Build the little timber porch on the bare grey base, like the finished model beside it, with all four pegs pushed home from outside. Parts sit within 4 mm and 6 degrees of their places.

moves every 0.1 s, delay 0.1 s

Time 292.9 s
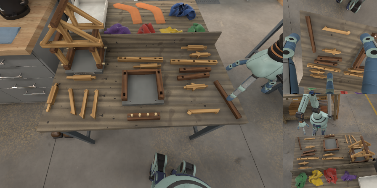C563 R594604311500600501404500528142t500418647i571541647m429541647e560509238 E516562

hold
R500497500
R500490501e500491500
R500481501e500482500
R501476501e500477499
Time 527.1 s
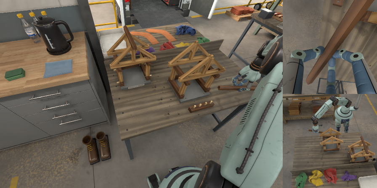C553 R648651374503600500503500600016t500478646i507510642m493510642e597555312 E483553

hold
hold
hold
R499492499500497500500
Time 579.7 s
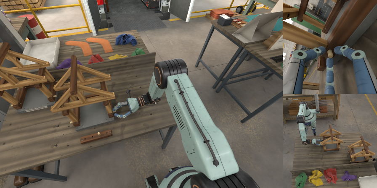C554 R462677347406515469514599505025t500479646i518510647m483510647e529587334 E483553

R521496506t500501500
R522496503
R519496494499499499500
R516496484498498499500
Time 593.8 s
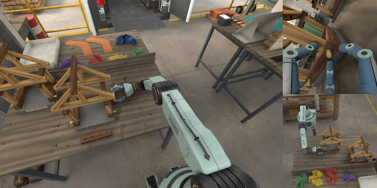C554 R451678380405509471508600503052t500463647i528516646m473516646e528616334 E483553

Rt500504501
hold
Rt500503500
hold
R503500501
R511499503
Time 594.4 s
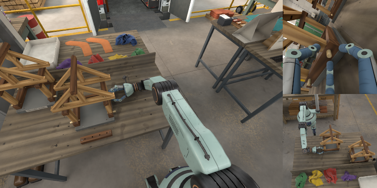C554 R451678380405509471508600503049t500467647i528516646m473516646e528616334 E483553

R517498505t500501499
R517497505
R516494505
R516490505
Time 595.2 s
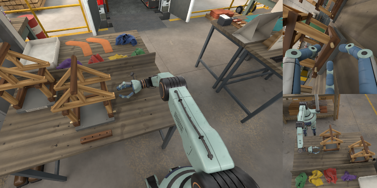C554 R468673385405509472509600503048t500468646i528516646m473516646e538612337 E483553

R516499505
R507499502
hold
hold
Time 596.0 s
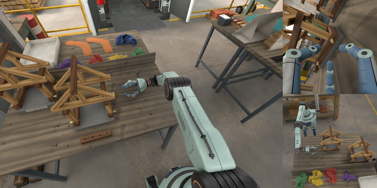C554 R473673386405509472509600503048t500468646i528516646m473516646e541613337 E483553

hold
hold
hold
hold
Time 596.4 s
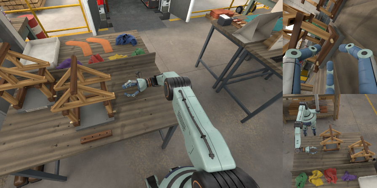C554 R473673386405509472509600503048t500468646i528516646m473516646e541613337 E483553

done
